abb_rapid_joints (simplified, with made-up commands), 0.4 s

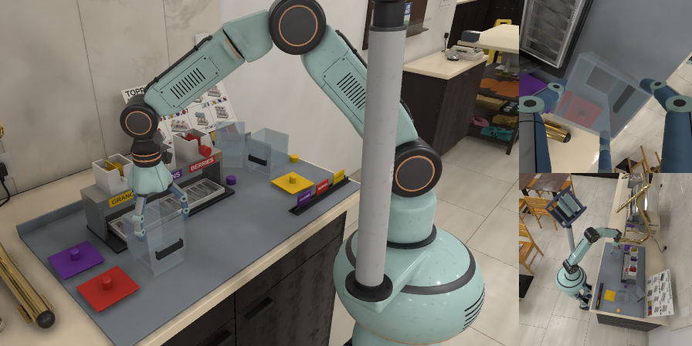R joints -46 32 91 -5 53 -131, 373 393 142, 0 0 -100, -100 -1 0, 112, tips 0 -66 148, 56 31 147, -54 30 147. Torso joints 310. Base. Camera -339 790 698, 61 -63 -49, -72 -70 1
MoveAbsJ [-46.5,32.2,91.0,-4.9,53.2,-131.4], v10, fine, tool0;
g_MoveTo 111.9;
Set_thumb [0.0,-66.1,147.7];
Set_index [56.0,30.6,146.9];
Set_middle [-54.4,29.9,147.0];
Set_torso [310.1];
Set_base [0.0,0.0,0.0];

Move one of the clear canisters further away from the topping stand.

MoveAbsJ [-51.0,25.5,98.0,-5.2,53.2,-126.7], v150, fine, tool0;
g_MoveTo 96.9;
Set_thumb [0.0,-51.9,148.7];
Set_index [32.4,18.9,146.9];
Set_middle [-31.1,18.1,146.4];
Set_base [0.0,0.1,0.0];
